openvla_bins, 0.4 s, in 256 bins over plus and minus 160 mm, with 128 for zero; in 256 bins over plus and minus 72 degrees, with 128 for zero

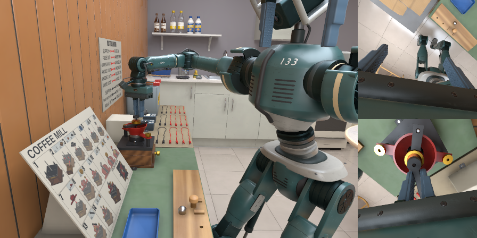R -170 -21 1043, -3 96 27, -92 -13 36, 13. L 183 -128 390, -3 96 26, -43 -25 87, 110. Base. Camera 1224, 3 -96 -26

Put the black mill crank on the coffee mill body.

130 129 128 128 128 128 0 128 128 128 128 128 128 255 128 128 128
